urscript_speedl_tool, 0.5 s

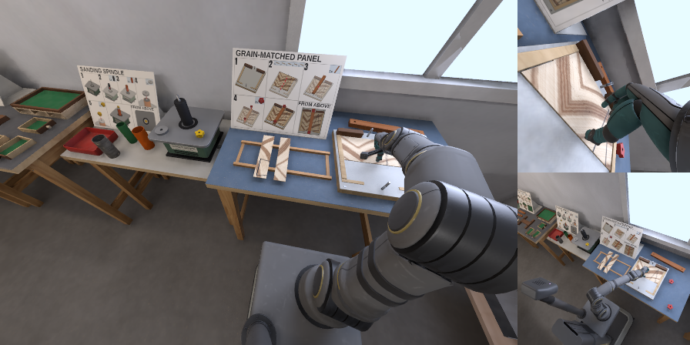R 428 457 431, 34 94 10, 20 -17 96, 32, tips 13 8 104, 13 70 106, 5 37 62. Base. Camera 1371, 0 80 60, 100 0 0

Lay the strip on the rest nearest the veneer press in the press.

speedl(in_tool([0.051, -0.001, -0.094, 0.05, 0.13, 0.66]), a=5)
rq_move(146)
set_thumb([-0.001, -0.015, 0.000])
set_index([0.000, 0.015, 0.000])
set_middle([0.000, 0.000, 0.005])
set_base([0.000, 0.000, 0.000])
